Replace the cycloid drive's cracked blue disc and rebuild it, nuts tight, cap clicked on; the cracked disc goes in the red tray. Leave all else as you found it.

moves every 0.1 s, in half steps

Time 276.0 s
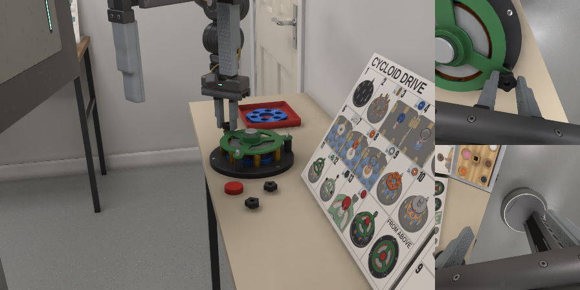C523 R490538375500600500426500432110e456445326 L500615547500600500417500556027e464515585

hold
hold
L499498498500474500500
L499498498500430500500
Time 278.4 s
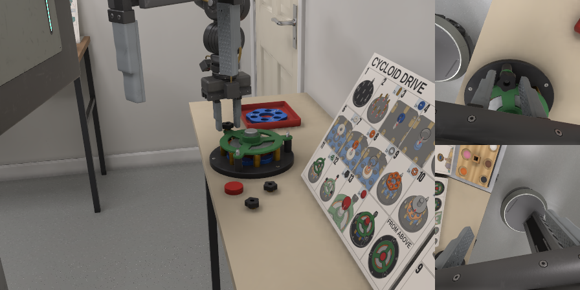C523 R490538375500600500426500432110e456446326 L501615547500600500589500546036e463518585

L500498500500386500500
L500500500498386501500
L499500498498410501500
L500500500500456500500
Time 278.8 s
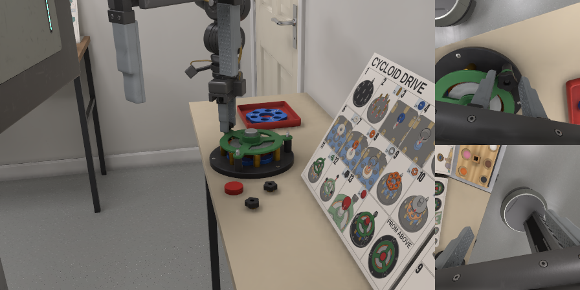C523 R490538375500600500426500432110e456445326 L501615547500600500538500593036e463518585

hold
hold
L499498498500500500464
hold
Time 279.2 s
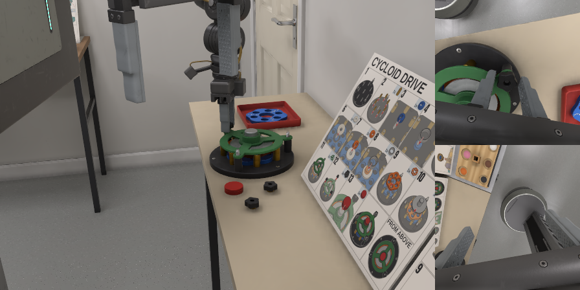C523 R490538375500600500426500432110e456445326 L501615547500600500527500596036e463518585

hold
hold
hold
hold
L499500498500526500500
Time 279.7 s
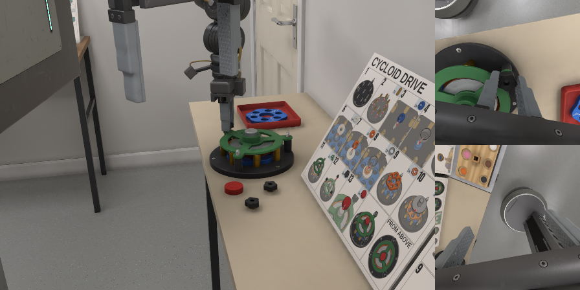C523 R490538375500600500426500432110e456445326 L501615547500600500527500596026e463518585

L499500498500570500500e504492499
L500500497500602500500
L500500497500614500500
L500500497500616500500
